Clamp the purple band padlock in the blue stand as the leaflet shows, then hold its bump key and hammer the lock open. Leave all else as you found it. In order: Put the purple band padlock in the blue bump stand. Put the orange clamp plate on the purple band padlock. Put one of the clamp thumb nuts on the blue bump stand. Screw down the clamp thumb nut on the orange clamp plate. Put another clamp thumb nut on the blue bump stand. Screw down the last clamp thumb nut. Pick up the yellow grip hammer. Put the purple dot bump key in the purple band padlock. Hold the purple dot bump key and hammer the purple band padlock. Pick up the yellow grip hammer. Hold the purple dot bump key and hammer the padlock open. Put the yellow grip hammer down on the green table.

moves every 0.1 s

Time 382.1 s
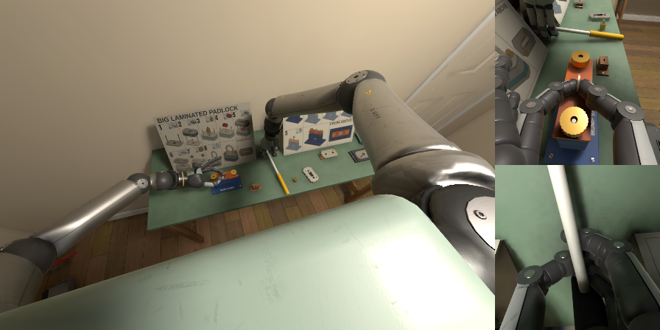C558 R528682380501600500403501475000t500500641i523492641m500510648r477494641e570562339 L473661337589534529530503405000t500508644i523422646m500495646r477422645e381601251 E484558

R500501499t500509494i500503501r500503501 Lt500480489m500533478
Rt500496500i500514504m500496497r500512504
R501502497t500483503i500525505m500508499r500521505
R501502495t500482503i500520503m500511499
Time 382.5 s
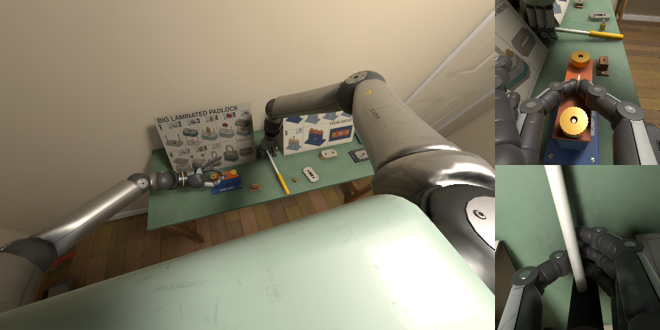C558 R529683379501600500403501476001t500492642i523509645m500511646r477509645e570562339 L473661337589534529530503405000t500508644i523422646m500495646r477422645e381601251 E484558

R502501493t500482503i500517502r500516502
R502500492m500511501r500511501e500497500 Lt500487493m500525485r500501500
R502501494t500491501m500508501r500509501 Lt500490495m500521488
R501501496t500493501m500506501r500507501 Lt500487494m500525486
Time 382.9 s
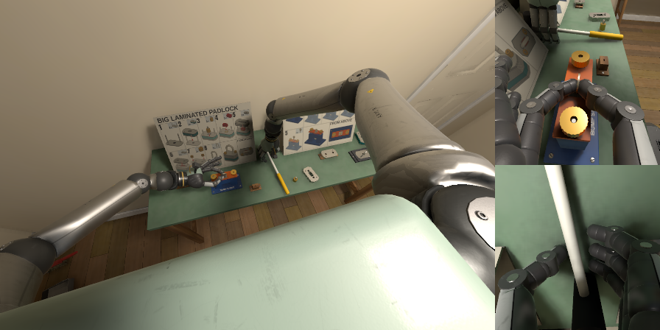C558 R529683378501600500403501476025t500479644i523520646m500521646r477520646e571561340 L473661337589534529530503405000t500508644i523422646m500495647r477423645e381601252 E484558

Rt500494501 Lt500485492m500528483
Rr500505501 Lt500483491m500530480r500499500
Rt500498501r500502501 Lt500481489m500533477
Rt500504499i500499500m500499500r500499500 Lm500533478
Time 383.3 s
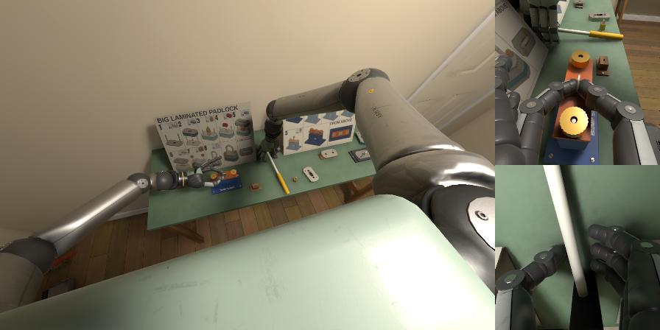C558 R529682378501600500403501476028t500476645i523520646m500523646r477522646e571561340 L473661337589534529530503405000t500508644i523422646m500495646r477422645e381601252 E484558

Rt500507498i500497499m500497499r500496499
Rt500509497i500496499m500496499
Rt500506498
Rt500496502i500503501m500500501r500501501
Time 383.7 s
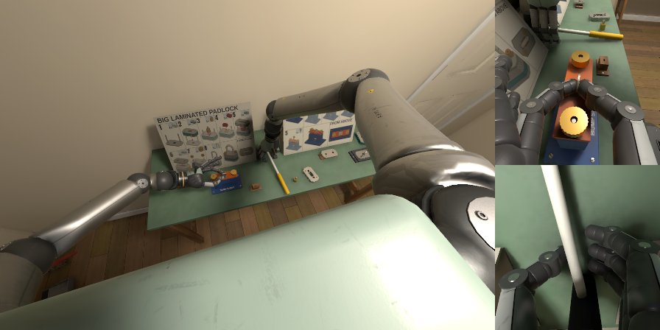C558 R529683377500600500403500475018t500484642i523517645m500520645r477519645e571561340 L473661337589534529530503405000t500508644i523422646m500495646r477422645e381601251 E484558

Ri500505502r500502502
Rm500502502r500503502
Rt500496501i500505501
R501498498501499500500t500493501i500508501m500505501r500506501
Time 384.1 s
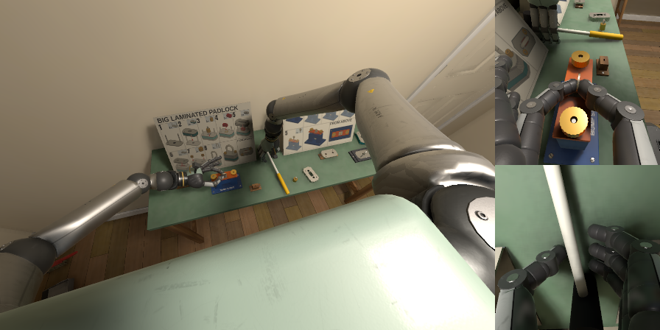C558 R529682378500600500403501475025t500478645i523521647m500521647r477521647e571561340 L473661337589534529530503405000t500508644i523422646m500495646r477422645e381601252 E484558

R501494499503498501500t500489501i500512501m500510501r500511501
R500489500504497501500t500492500i500508500m500510500
R500487500504496501500i500503500m500505500r500504500 Lt500487494m500525485r500501500
R500487500504496501500i500499499m500501499r500500499 Lt500493497i500501500m500517491r500502501
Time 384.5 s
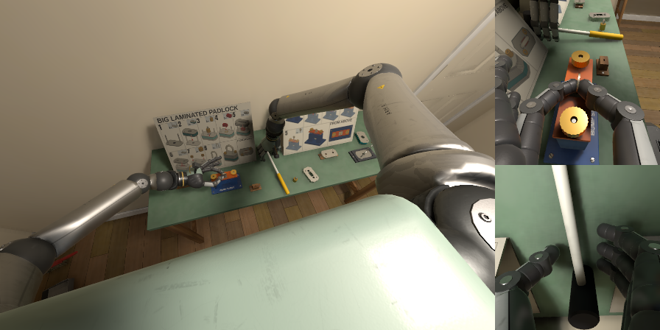C558 R529679378499600506404500470042t500470645i523530647m500530647r477530647e575558339 L472661337589534529530503405000t500508644i523422646m500495646r477423646e381601251 E484558

R501487500504497501500m500499499 Lt500491496i500500499m500520489r500501500
R501488500504497501500e510498498 Lt500488494m500523487
R500488500504496501500e513501496 Lt500485492m500526484r500499499
R501488500504496501500 Lt500483492m500529482
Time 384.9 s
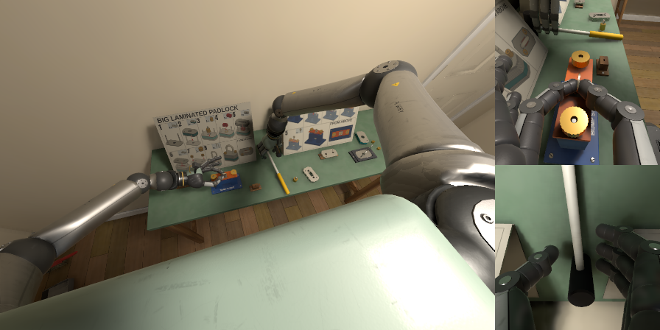C558 R529673378497599512406501465042t500469645i523529646m500529646r477528646e581556338 L472661337589534529530503405000t500508644i523423645m500495646r477424645e381601251 E484558

R500488501504496502500 Lt500482490m500532479
R500491500 Lt500484491m500529481
Lt500490495i500501501m500521488r500501501
R498499504 Lt500489495m500523487r500500501
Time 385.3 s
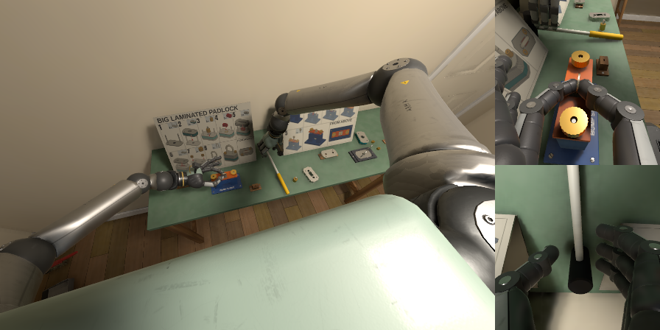C558 R529671379495599514407501463042t500469645i523529646m500529646r477528646e584554337 L472661337589534529530503405000t500508644i523423645m500495646r477423645e381601251 E484558

R495498512 Lt500486493m500526484
R493497517 Lt500484492m500529482
R492497518 Lt500482490i500499500m500532479
R492498516 Lt500488494i500501500m500524486
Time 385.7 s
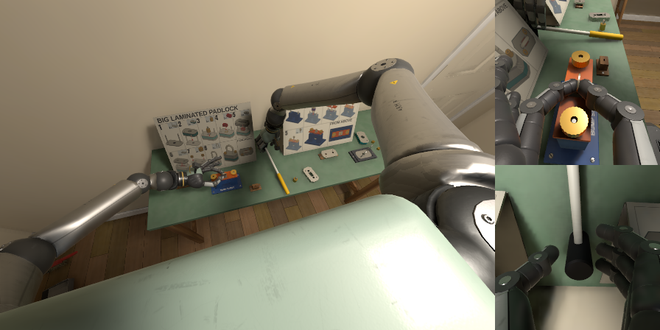C558 R526670387495599514407500463042t500469645i523529646m500529646r477528646e579555338 L473661337589534529530503405000t500508644i523423646m500495646r477423646e381601251 E484558

R494497513 Lt500493497m500516492
R496497509501500500500 Li500501500r500500499
Li500499500
hold
hold
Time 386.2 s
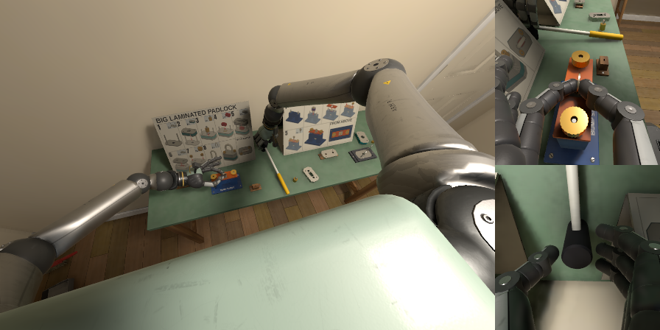C558 R524670390495599514407501463042t500469645i523528646m500529646r477528646e575556339 L472661337589534529530503405000t500509644i523423646m500495647r477423645e381601251 E484558

Rt500502500i500498500m500499500r500498500 Lt500488495i500499499m500521488r500499500
Rt500505500i500496500m500496500r500495500 Lt500486493m500525485
Ri500496500 Lt500484492m500527483
Rt500505500i500496500m500496500r500495500 Lt500486493m500525485r500501500
Rt500505500i500496500m500496500r500495500 Lt500485492m500527483
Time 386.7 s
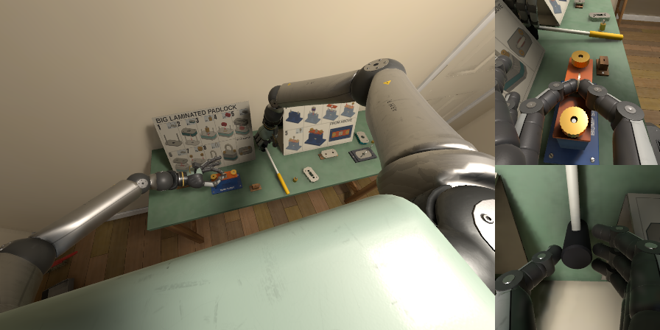C558 R524670390495599514407501463032t500474645i523524646m500525646r477523646e575556339 L473661337589534529530503405000t500508644i523422645m500495646r477423645e381601251 E484558

Rt500505500i500496500m500496500r500495500 Lt500487493i500501501m500525485
Rt500505500i500496500m500496500r500495500 Lt500489495m500521488
Rt500499500i500496500m500501500r500495500 Lt500487494m500524486
Ri500496500r500495500 Lt500493497m500517492
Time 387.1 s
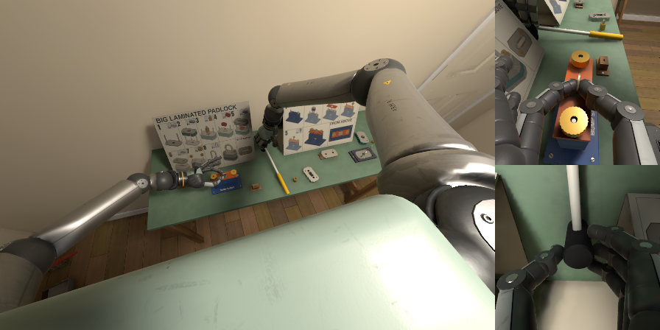C558 R524670390495599514407501463031t500476645i523519646m500525647r477517646e575556339 L473661337589534529530503405000t500508644i523423646m500495647r477423645e381601251 E484558

Ri500496500r500495500 Lt500491496m500518490
Ri500496500r500495500 Lt500489495m500521488
Ri500496500r500495500 Lt500492496m500517491
Ri500496500r500495500 Lt500491496m500518490
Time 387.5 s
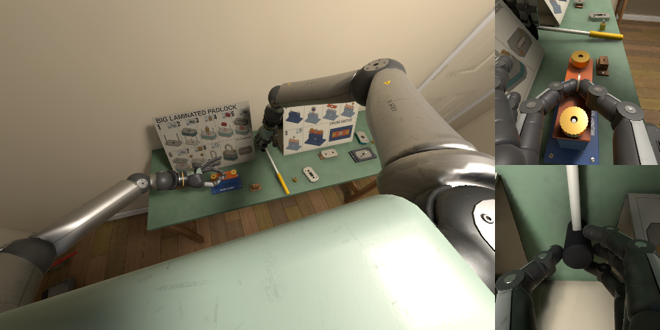C558 R524670390495599514407501463032t500475645i523515646m500525647r477511647e575556339 L472661337589534529530503405000t500509644i523423646m500495647r477423645e381601251 E484558

Ri500496500r500495500 Lt500492496m500517491
Ri500496500r500495500 Lt500491496i500499500m500518490
Ri500496500r500495500 Lt500492496m500517491
Ri500495500 Lr500499500
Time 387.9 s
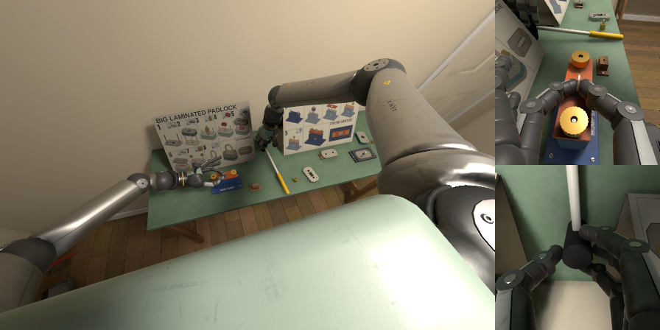C558 R524670390495599514407501463032t500475645i523511647m500525646r477506647e575556339 L472661337589534529530503405000t500509644i523422646m500495647r477423645e381601251 E484558

Ri500495500
Rt500505499i500499499m500498500r500498499 Lt500490495i500499499m500520489
Rt500511497i500497498m500495499r500496498 Lt500487494m500523487
Rt500512497i500496498m500495499r500496498 Lt500485492i500500499m500526484
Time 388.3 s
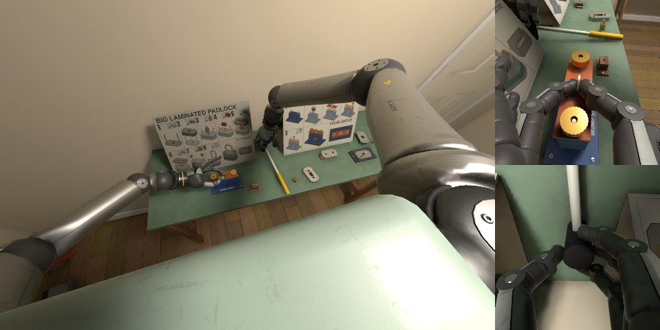C558 R524670390495599514407501463029t500478644i523509646m500524647r477502645e575556339 L473661337589534529530503405000t500509644i523422645m500495647r477422645e381601251 E484558

R501499499t500511496m500494498r500496498 Lt500483491m500529481
Rt500511496i500494497m500491498r500497498 Lt500489495i500502501m500520489r500501501
Rt500512495i500493497m500489497r500496498 Lt500488494i500501501m500523487
Lt500490495m500520489
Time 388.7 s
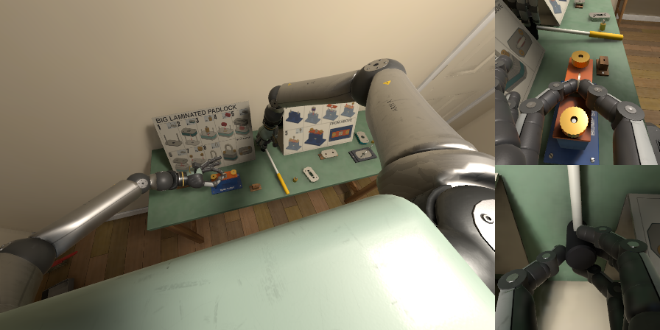C558 R525670390495599514407501463027t500480644i523508646m500525647r477499643e576556339 L473661337589534529530503405000t500508644i523423645m500495646r477423646e381601251 E484558

R500499498t500512495i500493497m500487496r500497499 Lt500492497m500516492r500501500
Rt500512496 Lt500490495m500520489
Lt500492496m500517491
Lt500491496m500518491
R501498499 Lt500487494i500499499m500523487r500499499
